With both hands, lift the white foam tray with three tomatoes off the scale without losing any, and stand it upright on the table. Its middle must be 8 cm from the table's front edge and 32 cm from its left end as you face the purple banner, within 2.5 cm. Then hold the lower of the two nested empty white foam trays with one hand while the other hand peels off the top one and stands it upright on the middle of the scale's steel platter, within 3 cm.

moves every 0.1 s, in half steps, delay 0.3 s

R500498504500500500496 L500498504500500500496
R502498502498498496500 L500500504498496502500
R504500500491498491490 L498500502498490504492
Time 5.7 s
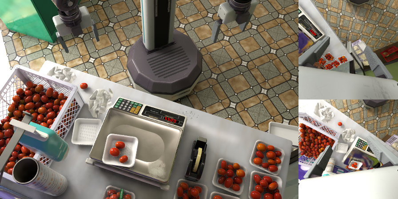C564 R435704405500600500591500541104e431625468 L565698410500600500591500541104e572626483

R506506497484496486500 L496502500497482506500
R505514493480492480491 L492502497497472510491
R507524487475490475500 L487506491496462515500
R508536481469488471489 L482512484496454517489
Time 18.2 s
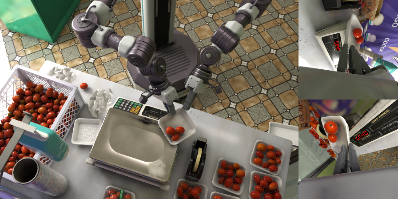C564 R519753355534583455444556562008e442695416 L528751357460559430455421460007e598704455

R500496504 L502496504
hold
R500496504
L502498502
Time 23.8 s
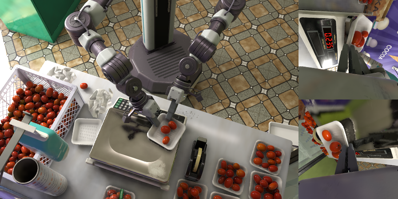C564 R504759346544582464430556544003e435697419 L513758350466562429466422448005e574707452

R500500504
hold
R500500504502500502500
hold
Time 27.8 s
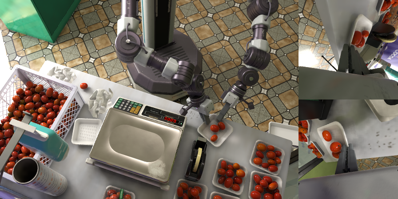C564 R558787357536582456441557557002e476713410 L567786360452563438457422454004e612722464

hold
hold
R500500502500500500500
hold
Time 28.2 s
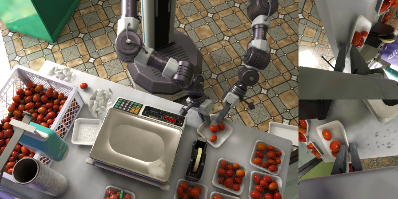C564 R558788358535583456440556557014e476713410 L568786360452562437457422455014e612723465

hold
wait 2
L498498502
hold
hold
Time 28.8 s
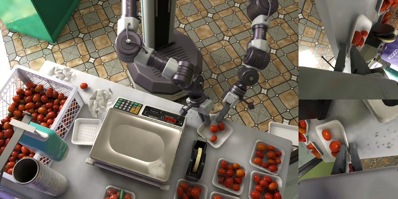C564 R558788358536583457440556557014e476713410 L568786360452562437457422455014e612723465

hold
R497490506500500500503 L503492510500500500503
R493480511500500500508 L508484515500500500508
R490462515 L515474522
R482452516498498502500 L519466528
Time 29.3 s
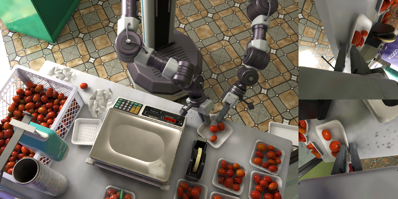C564 R558788358536583457440556557014e476713410 L567786360452562437457422455014e612723465

R465438514489484509500 L520452530
R447430512478466519500 L519438528
R423426511471450529500 L517432526
R406428509466442536500 L515434522
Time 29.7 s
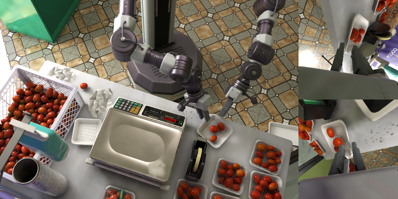C564 R555780360536583456438556555022e472710409 L571780364453562437457422455022e619721468

R396434508464440540500e410446520 L512444519e523466509
R392442506466442540500 L508454515
R388448505469442542500 L508466513
R386454503469444544500 L505476509
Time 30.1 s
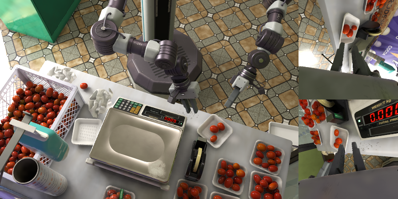C564 R538765362534580451413547516022e457699411 L574767369453562437457422455022e628715472

R386458503471448546500 L505486506
R381462501473450545500
R381468501475452547500 L500498504
R379474500477454549500
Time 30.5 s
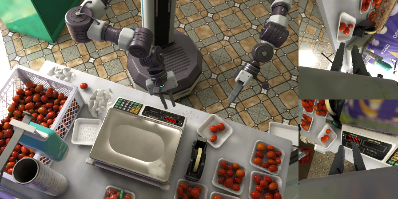C564 R514754363531578446406516469022e436691419 L575760371453562437457422455022e632710474

R377480500479456549500
R377488500484458550500
R375496500486460552500
R377506500490462551500
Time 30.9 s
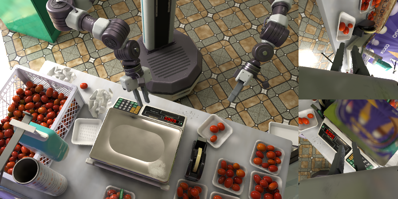C564 R488748363524578442423478439022e419690431 L575760371452562438457422455022e632710474

R377524500496464551500
R381538501500466550500
R398558502503470546500
R416572502505476540500
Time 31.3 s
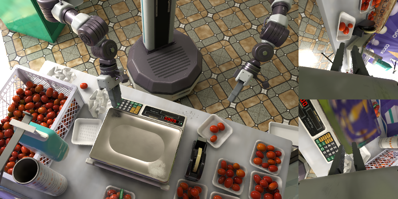C564 R461749363512579440457450425022e408692443 L575760371452562438457422455022e632710474

R442574501503484528500
R464570502502490516500
R482558502
R490546503
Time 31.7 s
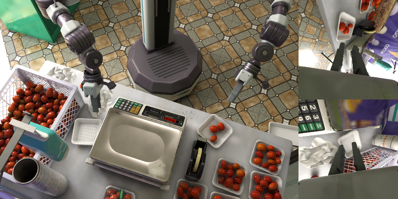C564 R440762362499583444490444418022e403694449 L575760371452562438457422455022e632710474

R498534504
R500524502
R500512502
hold
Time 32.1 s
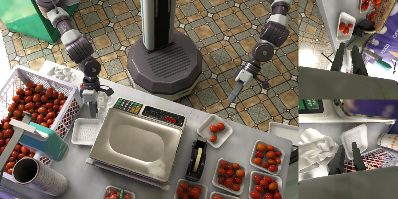C564 R436775362497583444495444417022e403697450 L575760371452562438457422455022e632710474

hold
hold
hold
hold
R502496502
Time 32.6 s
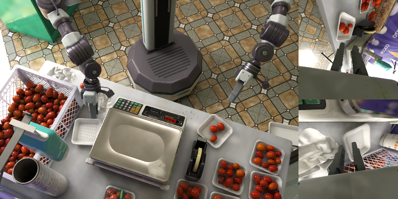C564 R436777362497583444495444417022e403697450 L576760371452562438457422455022e632710474

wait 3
R496512496498500500495
R489526493496500500492
R491526491
R497518492
R501510494
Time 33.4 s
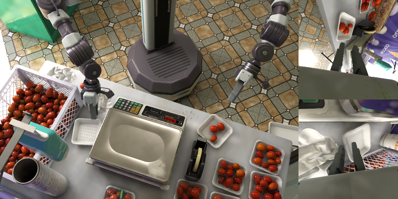C564 R436779362497582444495443418018e403697449 L576760371452562437457422455022e632710474

R502504498
R500500500498500500500
hold
hold
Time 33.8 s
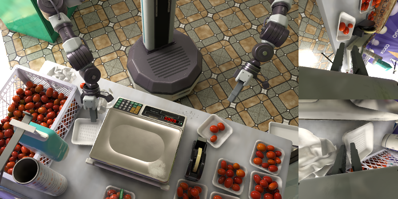C564 R435783360497582443495443418014e404698448 L575760371452562438457422455022e632710474

hold
R500496502500500500495
hold
hold
hold
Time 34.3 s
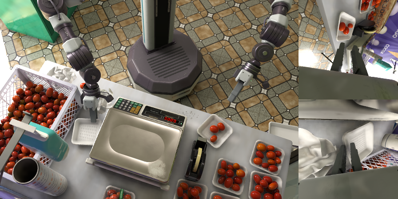C564 R435783359497582442495442419014e404699448 L575760371452562438457422455022e632710474

R502498502
R502502500
R500504500
R500504500
hold
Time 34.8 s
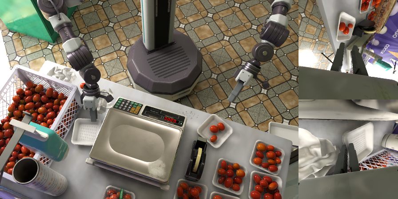C564 R435783359497582442495442419007e404699448 L575760371452562438457422455022e632710474

hold
R502498502500500500493
hold
hold
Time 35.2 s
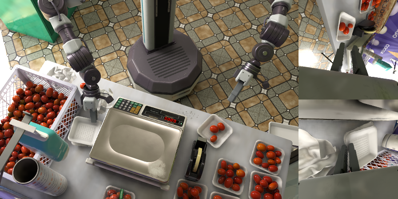C564 R435784359497582442495442419007e405699447 L575760371452562438457422455022e632710474

hold
hold
R500498502
hold
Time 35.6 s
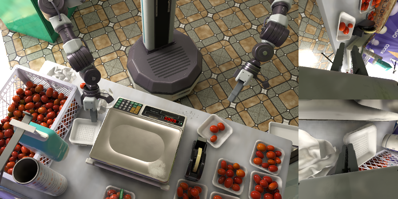C564 R435784359497582442495442418003e405699447 L576760371452562437457422455022e632710474

hold
hold
R500496502
R500494502
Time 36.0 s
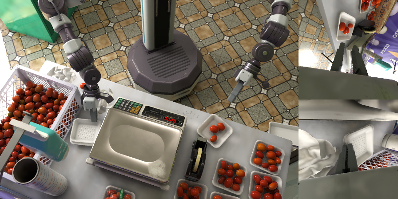C564 R435784359497582442495442418002e405699447 L575760371452562438457422455022e632710474

R500490502
R500486502
hold
hold
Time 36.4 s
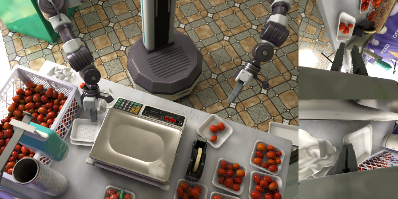C564 R435784359497582442495442418002e405699447 L575760371452562438457422455022e632710474

hold
hold
hold
hold
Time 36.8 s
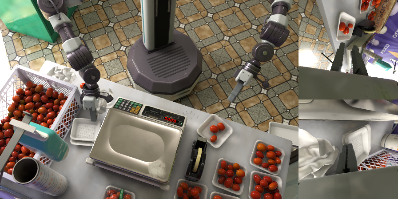C564 R435782359497582442495442419001e405698448 L576760371452562438457422455022e632710474

R500498504
hold
hold
hold
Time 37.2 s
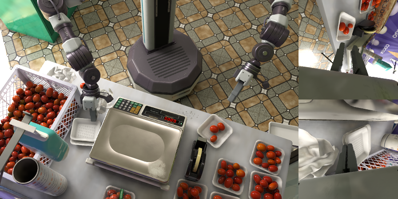C564 R435783359497582442495442418001e405699448 L575760371452562438457422455022e632710474

R504498502
R508498501
R510498501
R510496501
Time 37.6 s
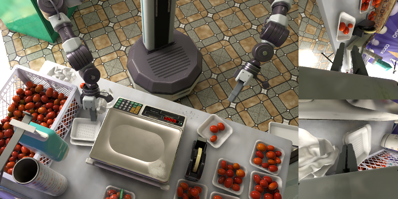C564 R435783359497582442495442418001e404699448 L575760371452562438457422455022e632710474

R510496503
R508496501
R502490500
R500484498498502500500
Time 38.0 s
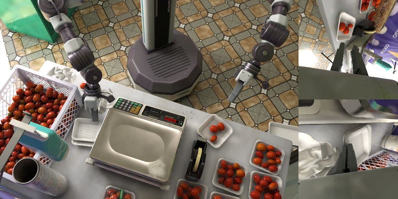C564 R436783359497582442495442419001e405699447 L575760371452562438457422455022e632710474

R495480494496506498500
R493480489492512499500
R488484483490516499500
R487490477490518499500
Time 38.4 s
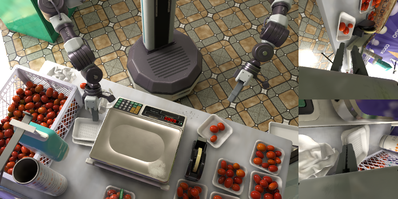C564 R437781358496581442494442419001e405698447 L575760371452562438457422455022e632710474

R487494477490516499500
R488498481490514501500
R490502487494510501500
R495502491
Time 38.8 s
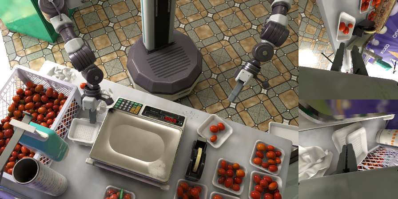C564 R434778354490577437484437424001e406699446 L575760371452562438457422455022e632710474

R498500498498502500500
hold
R500498504
hold
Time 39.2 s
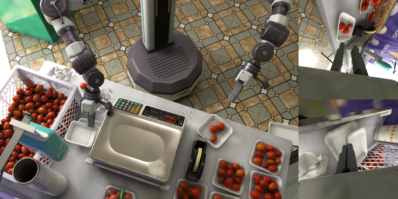C564 R432779351486575435480434428001e407699444 L575760371452562438457422455022e632710474

hold
R502500504496498500500
R505502507494500501500
R503502508492500501500
R505500506
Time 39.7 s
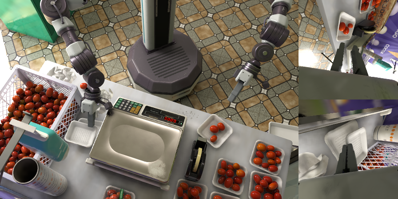C564 R432779351486575435480434428001e407699444 L575760371452562438457422455022e632710474

R503498506496500500500
R502498504498500500510
R500496500500500500503
R500496498500500500507
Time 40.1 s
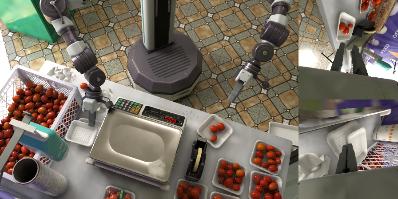C564 R433780352486572432481430431001e406700445 L575760371452562438457422455022e632710474

R500494498
R500494502500500500506
R503488506
R504486514500500500503
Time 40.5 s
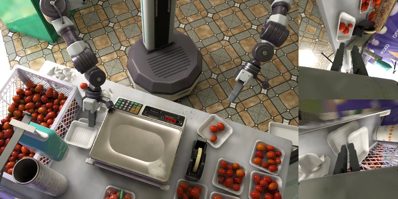C564 R433780351486571431481430431010e406700445 L575760371452562438457422455022e632710474

R504482520502498498500
R507482525504494496503
R509488529509490493500
R512496531511486491500
